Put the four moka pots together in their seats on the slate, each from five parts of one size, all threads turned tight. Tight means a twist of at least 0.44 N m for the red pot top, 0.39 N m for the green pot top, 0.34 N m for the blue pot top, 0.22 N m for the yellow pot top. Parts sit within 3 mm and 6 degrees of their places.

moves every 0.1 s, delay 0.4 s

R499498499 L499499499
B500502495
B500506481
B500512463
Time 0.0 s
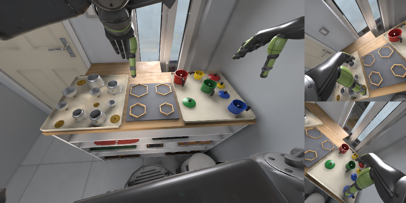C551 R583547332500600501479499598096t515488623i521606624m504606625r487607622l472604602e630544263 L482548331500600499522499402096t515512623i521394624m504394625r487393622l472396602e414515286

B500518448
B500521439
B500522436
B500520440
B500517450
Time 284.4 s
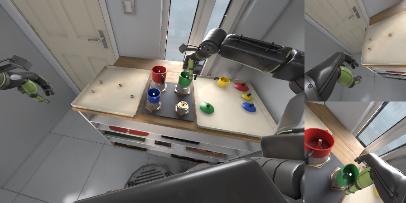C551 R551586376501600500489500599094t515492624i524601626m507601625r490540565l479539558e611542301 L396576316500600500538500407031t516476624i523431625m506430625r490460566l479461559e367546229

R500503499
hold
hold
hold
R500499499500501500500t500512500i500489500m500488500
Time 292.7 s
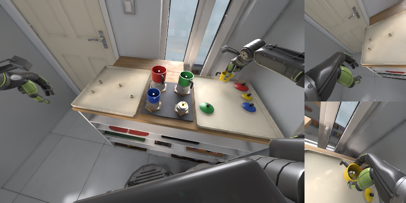C551 R617597386500600501553499585052t515513625i523580626m506579625r490540562l479540556e619543290 L396576316500600500538500407031t516476624i523431625m506430625r490460566l479461559e367546229

R470488479499481500500
R466488477500482500500t500519497r500501498l500501498
R462488475500482501500
R459489472499482501500
R458490471499483500500i500491499r499501499l500500499
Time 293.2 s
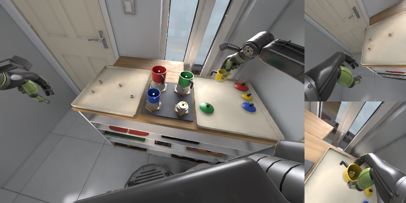C551 R601588375501600500533500595052t515512625i523580626m506579625r490541558l479541553e623544282 L396576316500600500538500407031t516476624i523431625m506430625r490460566l479461559e367546229

R458491471500483500500
R458492471499483500500e501497497
R461494473499482500500e500495499
R465495476499482501500
R469498478499482501500
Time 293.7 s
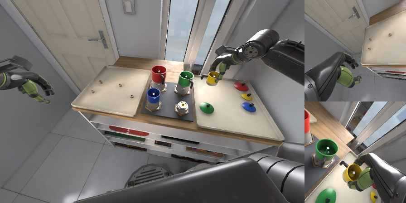C551 R580583362501600500500500600052t514512624i524580626m506579626r490542556l478542551e626546277 L396576316500600500538500407031t516476624i523431625m506430625r490460566l479461559e367546229

R472499480500482501500
R472501481500484500500
R471504480500488500500
R469511479500493500500
R469518479
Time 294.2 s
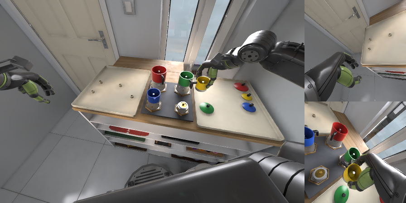C551 R561581348501600499467501594052t514512624i524580626m506579626r490542556l478542551e626545277 L396576316500600500538500407031t516476624i523431625m506430625r490460566l479461559e367546229

R476526483t502518498r500501499
R486530489
R494521495e499499503
R499510498e499498501
R501503500
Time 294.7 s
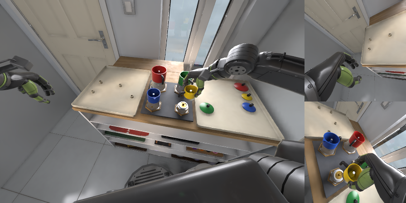C551 R545588338501600500453501588052t514512624i524580626m506579626r490542556l478542551e624543281 L396576316500600500538500407031t516476624i523431625m506430625r490460566l479461559e367546229

R500502499
hold
hold
hold
hold
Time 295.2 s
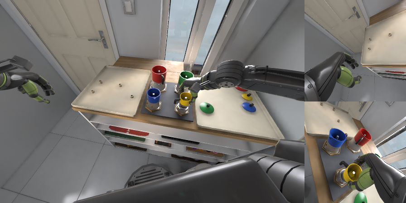C551 R542596336501600499453501588052t515512625i524580626m506579626r490543556l478542551e623544283 L396576316500600500538500407031t516476624i523431625m506430625r490460566l479461559e367546229

hold
R502499499
hold
hold
hold
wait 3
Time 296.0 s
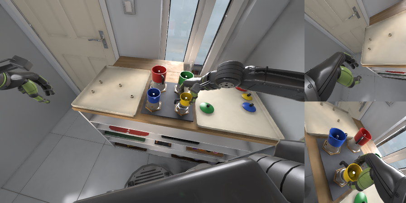C551 R543596336501600499453501588052t515512625i524580626m506579626r490543556l478542551e624544282 L396576316500600500538500407031t516476624i523431625m506430625r490460566l479461559e367546229

R500501499498500507500
R501502499496500512500
R502504499497500509500
R501504499
R500505499
R499505499
R500504499
R500502499
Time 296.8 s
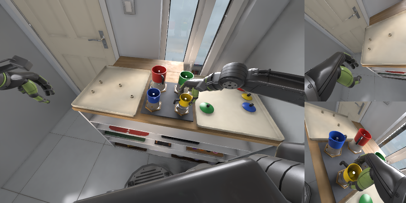C551 R542598336489599495453499588052t515512625i524580626m506579626r490543556l478542551e626547279 L396576316500600500538500407031t516476624i523431625m506430625r490460566l479461559e367546229

hold
hold
hold
R501501499500510500500
R501501499500522500500
R501502498500533500500
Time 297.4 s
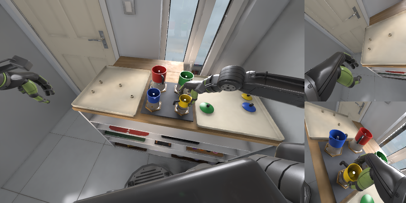C551 R542600336489599496453499588052t515512625i524580626m506579625r490543556l478542551e626547279 L396576316500600500538500407031t516476624i523431625m506430625r490460566l479461559e367546229

R501502498501542500500
R501502498501547500500
R501502498500551500500
R501502498500553499500e454483554
R501502498501553499500
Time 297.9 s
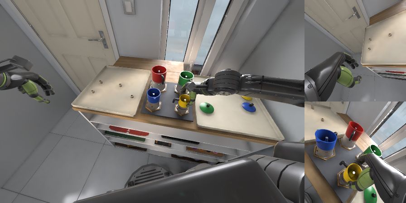C551 R542600336488599500487499599052t515512625i525580626m507579625r490543556l478542551e624546282 L396576316500600500538500407031t516476624i523431625m506430625r490460566l479461559e367546229

R501501498501545499500e456493537
R501501499500533499500e467489523
R501501499500519499500
R502501499
Rt503519498i498491499
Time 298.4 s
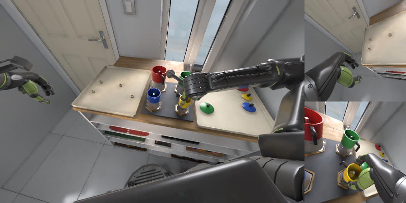C551 R543601335492599510571499570052t515512625i524579626m506579625r490543556l478542551e605539306 L396576316500600500538500407031t516476624i523431625m506430625r490460566l479461559e367546229

hold
Rt502517498i498492499m500492498
Rt501508499i500496499m500496499
Rt499500500i501500500m500501500
R502501499500499500500t499498500i501503500m500503500
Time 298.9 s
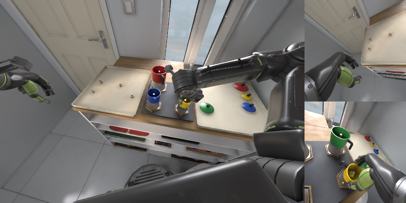C551 R543601335495599511586499552052t515512625i524579626m506579625r490543556l478542551e597536312 L396576316500600500538500407031t516476624i523431625m506430625r490460566l479461559e367546229

Rt500496500i500505500m500505500
R501499499t500490500i500512500m500512500r500499502l500499501
R501496499t500490500i500509500m500510500r500498506l501498505
R500489500496497497500t500495500r500499505l500499504e496486499
R499481501490494495500i499501500r500499507l501499503e494479498
R499481501491489495500t500502500l501498503
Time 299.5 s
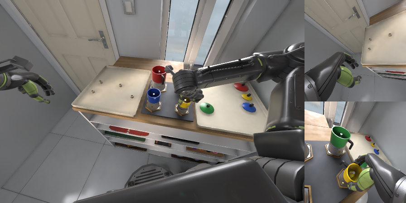C551 R543601335495599511585499552058t515509624i524582625m506582625r490543556l478542551e597537311 L396576316500600500538500407031t516476624i523431625m506430625r490460566l479461559e367546229

R500488500496484497500r500499504
R501495499499477499500r500500502l501499502
R501498499500468501500l500500501
R501500499499459501500r500500501l500501501e535509473
R501500499499452500500
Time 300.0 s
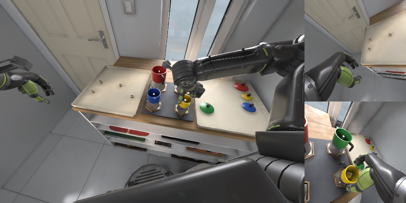C551 R543595335500600501580499560075t515501624i524591625m506591625r490540564l478539556e596530310 L396576316500600500538500407031t516476624i523431625m506430625r490460566l479461559e367546229

R500499499500449500500l500501501
R500499499500449501500
R500499499500450501500
R500500499500454501500
R500500500500457501500
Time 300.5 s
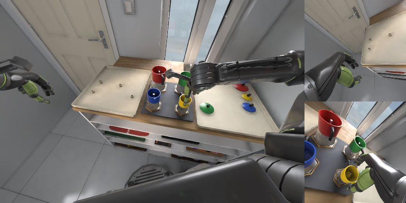C551 R542594335501600499527501596074t515502625i523591625m506591625r490540566l478539558e611535299 L396576316500600500538500407031t516476624i523431625m506430625r490460566l479461559e367546229

R501499500499458501500
R501499500499458500500e502499496
R501499499500458500500
R500499499500457501500
R500499499500457501500
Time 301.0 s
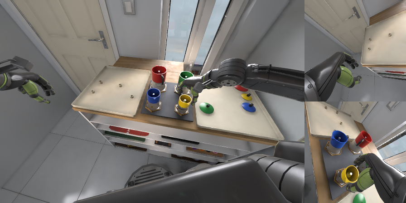C551 R542594335501600500442500581074t515502625i523591625m506591625r490540566l478539559e624545281 L396576316500600500538500407031t516476624i523431625m506430625r490460566l479461559e367546229

R500499499500459501500
R500501498500462501500
R499510498500472501500
R500518499500481500500
R500516499500490500500
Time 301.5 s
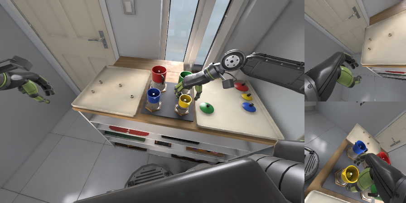C551 R543594336501600500402501518074t515502625i523591625m506591625r490540566l478539559e622544285 L396576316500600500538500407031t516476624i523431625m506430625r490460566l479461559e367546229

R500509499500496500500
hold
R501500499
hold
hold
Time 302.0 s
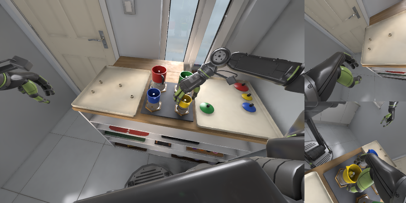C551 R542600335500600500404500472074t515502625i523591625m506591625r490540566l478539559e617544293 L396576316500600500538500407031t516476624i523431625m506430625r490460566l479461559e367546229

R501498500t500505500i500495500m500494500
R501497500500501500500t500511500i500489500m500488500
R501497500500502500500t500511500i500489500m500488500
R500498499501503500500t500510500i500489500m500488500
R500499499501511500500t500504500i500495500m500500499
R500500499500521500500t501503500i500499500m500499500
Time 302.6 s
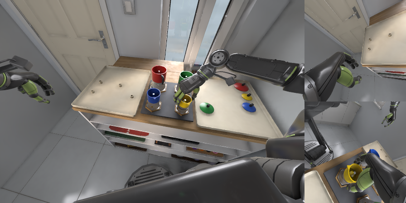C551 R543601336500600500404500472069t515505625i523589626m506588625r490540566l478539559e617545294 L396576316500600500538500407031t516476624i523431625m506430625r490460566l479461559e367546229

R501501499500532499500t502510499i500497500m500496499r500500498l501500498
R501501499500541499500t502517498i499493499m500491498r500500497e514501476
R501501499501542500500i499492499l501501497
R500501499501541500500t502517498i499489499m499488498r500500497
R500500499500540500500r500500497l501500498
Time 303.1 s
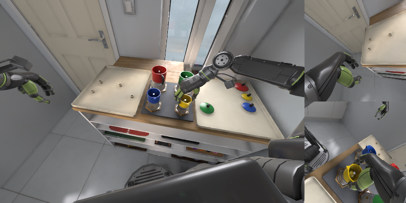C551 R543601336501600500400501502054t514512625i524581626m507581625r490540566l478539559e621546288 L396576316500600500538500407031t516476624i523431625m506430625r490460566l479461559e367546229

R500500500500539500500i499490499r500500497l500500498
R501501500500539500500t503518498r500500497l500500498
R501501499500541500500
R501500499501543499500m500490498r500501497l500501498
R501501500501545499500
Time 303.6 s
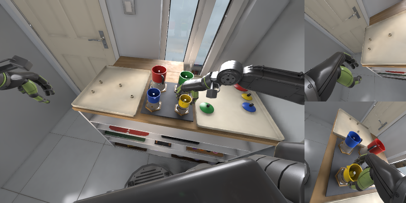C551 R542601336500600500423500564052t514513624i524579626m506580625r490540562l479540555e625547281 L396576316500600500538500407031t516476624i523431625m506430625r490460566l479461559e367546229

R501501500500548500500e471485541
R501500500500550500500t501518498r500501498l500501498
R501501499500551499500
R502501499500551499500e457489540
R502501499500551499500i498491499r499502499e455481533
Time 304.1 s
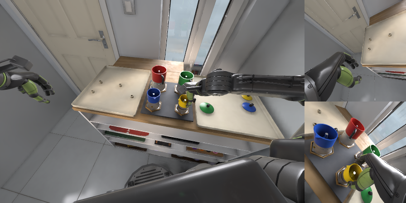C551 R542601336500600500491500600052t515512625i524579626m506580625r490541558l478541552e620544289 L396576316500600500538500407031t516476624i523431625m506430625r490460566l479461559e367546229

R502500499500547499500e457478525
R502500499500537499500e466480516
R502500499500524499500
R502500498500511499500
hold
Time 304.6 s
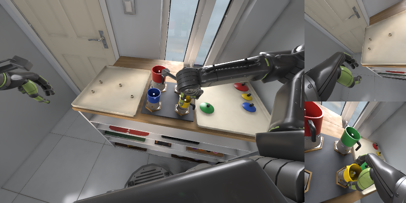C551 R543601336499600500574500567052t515512625i524579626m506580625r490542556l478542551e600536309 L396576316500600500538500407031t516476624i523431625m506430625r490460566l479461559e367546229

hold
R501500499
Rt501511499i499495499m501494499
Rt500502500i500499500m500499500
R502500499500499500500t500498500i500502500m500502500
Rt500496500i500504500m499504500
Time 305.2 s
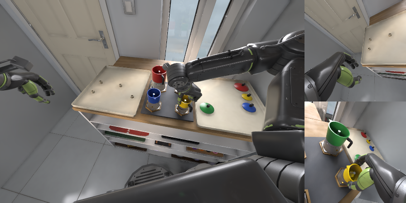C551 R543601336500600500591500542052t515512625i523579626m506579625r490543556l478542551e591531314 L396576316500600500538500407031t516476624i523431625m506430625r490460566l479461559e367546229

R501499499t500493500i500509500m500509500r500499501l500499501
R500497499t500490500i500511500m500510500r500499502
R500493499500498500500t500494500i500508500r500498506l500499504e499492498
R501484499500495500500t500498500i500503500r500499504l501497505e500482493
R501479499500491500500l501498506e504479490
R501484498500486500500m501500500r501498503l501500503e508487490
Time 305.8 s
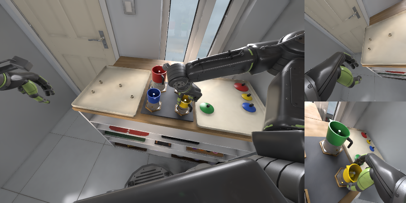C551 R543601335500600500590500543065t515506625i524586626m506586626r490542556l478541551e591531314 L396576316500600500538500407031t516476624i523431625m506430625r490460566l479461559e367546229

R500492499500480500500r500498503l500501503e513496490
R501498499500472500500r500499503l501500502e520502487
R501499500500463500500r500500502l500500502
R501499499500456500500
R501500499499453500500r500501501
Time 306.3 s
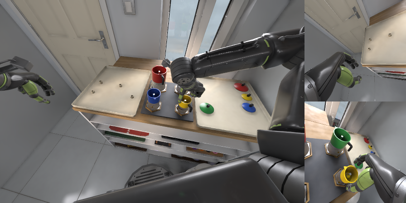C551 R543595335500600500582500558074t515502625i524591626m506591626r490540562l479539557e593524310 L396576316500600500538500407031t516476624i523431625m506430625r490460566l479461559e367546229

R500499499499452500500r500501501
R500499499500451501500r500501501
R500499499500453501500
R500499499500455501500
R500499499499457501500
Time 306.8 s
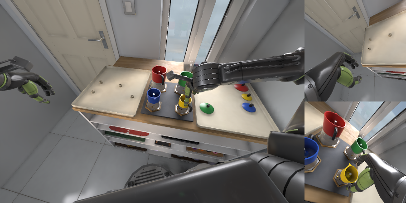C551 R542594335501600499520500598074t515502625i524591626m507591626r490540565l478539560e609530299 L396576316500600500538500407031t516476624i523431625m506430625r490460566l479461559e367546229

R501500500499459500500
R501500500500460500500
R501499500500461501500
R501499500500460501500
R500499499500456500500
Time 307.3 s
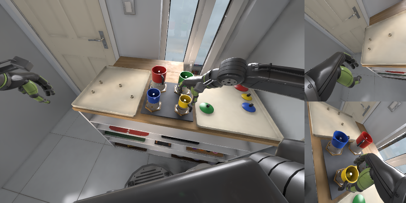C551 R542594335501600500440501580074t515502625i524591626m507591626r490540566l478539560e624543282 L396576316500600500538500407031t516476624i523431625m506430625r490460566l479461559e367546229

R500499498500454500500
R499498498500456501500
R499500499499462501500
R500510499500472501500
R500519498500482500500
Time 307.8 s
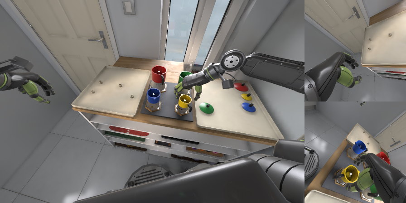C551 R542594336501600500401501516074t515502625i524591626m507591626r490540566l478539560e623544284 L396576316500600500538500407031t516476624i523431625m506430625r490460566l479461559e367546229

R501517498500490500500
R501508499500495500500
R501502499
R500500499
hold
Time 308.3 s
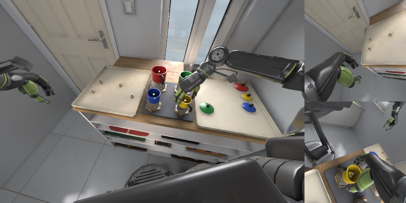C551 R542600335500600500407500463074t515502625i524591626m507591626r490540566l478539560e616543295 L396576316500600500538500407031t516476624i523431625m506430625r490460566l479461559e367546229

hold
R500499500500501500500t500505500i500495500m500494500
R500498501500502500500t500511500i500489500m500488500
R500498500501502500500i500489500m500488500
R500499500501503500500t500510500i500489500m500488500
R501500499500511500500t500499500i500495500m500499500
R501500499500521500500t500503500i500499500m500498499
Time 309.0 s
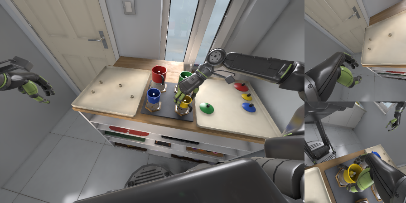C551 R542601336500600500408500462069t515504625i524588626m507588626r490540566l478539560e615544296 L396576316500600500538500407031t516476624i523431625m506430625r490460566l479461559e367546229

R502501499500534500500t501510499i499497499m499496498r500500498l501500498e516500476
R502501499500544499500t502518498i499494499m499492498r500500497
R501500499501545499500i499493499l501500497
R500500499501541500500t503517498i499489499m500489498r500500497
R500500499501539500500r500500497l501500498
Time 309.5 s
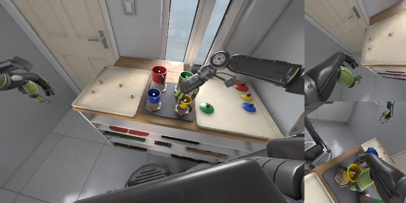C551 R542601336501600500401501485055t514510625i524580626m507580626r490540566l478539560e618545293 L396576316500600500538500407031t516476624i523431625m506430625r490460566l479461559e367546229

R500500499500539500500r500500497l500500498
R500500498500539500500r500500497l500500498
R500500498500539500500
R500500499501541500500t502518498i499491499r500501497l500501498
R500500499501542499500
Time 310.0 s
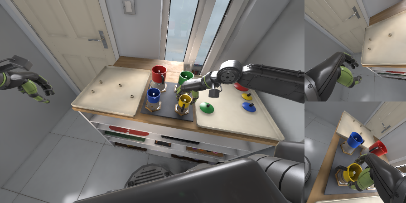C551 R542601336501600500419500558052t515512624i524579625m506579625r490540561l479539556e624546281 L396576316500600500538500407031t516476624i523431625m506430625r490460566l479461559e367546229

R500500499500546499500
R500500500500550500500r499501499l500501498e465481545
R500500500500553500500
R501500500500553499500
R501501499500553498500t503518498r500501499e453490540
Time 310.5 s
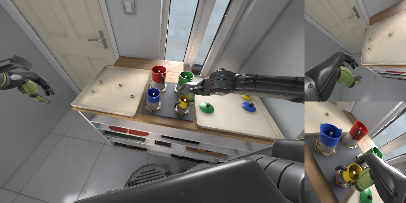C551 R542601336500600500480500598052t514512624i524579625m506578625r491541558l479540553e621544287 L396576316500600500538500407031t516476624i523431625m506430625r490460566l479461559e367546229

R501501499500552498500e452481532
R501500499500542499500e462479520
R501500499500530499500e473482511
R501500499500517499500
hold
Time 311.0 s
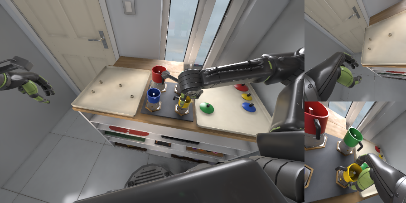C551 R543602336499600500569500573052t514512624i524579625m506578625r490542556l478541551e601537308 L396576316500600500538500407031t516476624i523431625m506430625r490460566l479461559e367546229

hold
hold
Rt503515498i499493499m500493498
R501500500500499500500t501506500i500497500m500497500
Rt500499500i500501500m500501500
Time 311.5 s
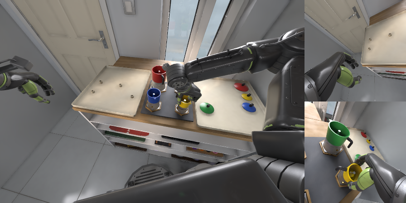C551 R543602336500600501591500542052t514512624i524579625m506578625r490542556l478541551e590530314 L396576316500600500538500407031t516476624i523431625m506430625r490460566l479461559e367546229

R501499499t500497500i500503500m500503500
R501499499t500496500i500505500m500505500
R501496499500499500500t501490500i500512500m500513500r500498503l501498502
R500486499500496500500t501493500i500510500r500498506l500498505
R500478499500492500500m500507500r500500505l500498505e505487492
R501481498500487499500i500501500r500500503
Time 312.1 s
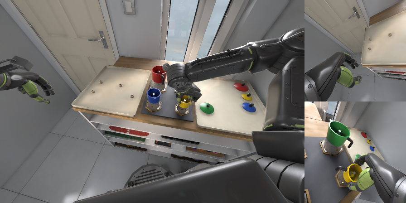C551 R543602336500600501591500542056t514509624i524580625m506580625r490542556l478541551e590530314 L396576316500600500538500407031t516476624i523431625m506430625r490460566l479461559e367546229

R501490498499482499500r500500502l501500502
R501496500499474500500t500501500r500500502l501500502
R501499501500466501500t500501500r500500502
R501500499500459501500r500500502l500500502e534509476
R501500498500454500500r500500502
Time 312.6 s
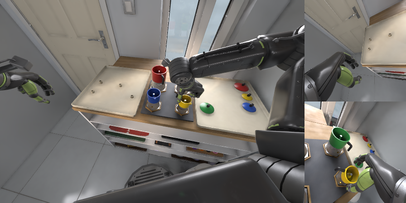C551 R543595336500600501585499553075t515502624i524591626m506592625r490541562l478539556e592526311 L396576316500600500538500407031t516476624i523431625m506430625r490460566l479461559e367546229

R500499499500452500500
R500499499499451500500r500500501e540523460
R500499499499452500500
R500500499500454501500
R500500499500457501500
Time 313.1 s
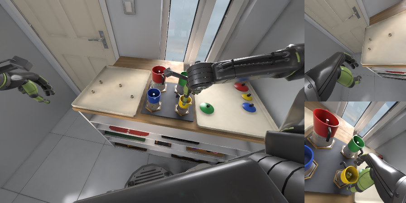C551 R542595336500600500534500594074t515502624i524591626m506592625r490541565l479539559e608530300 L396576316500600500538500407031t516476624i523431625m506430625r490460566l479461559e367546229

R501499499499459501500
R501499500499460500500
R501499500500460500500
R501500500500459501500
R500499500500457501500
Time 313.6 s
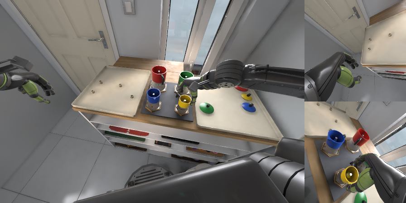C551 R542595336501600500450500587074t515502624i524591626m506592625r490541566l479539559e623542283 L396576316500600500538500407031t516476624i523431625m506430625r490460566l479461559e367546229

R500499499500455501500
R499498499500455501500
R499499499500459501500
R499507498500468500500
R500517498500479500500
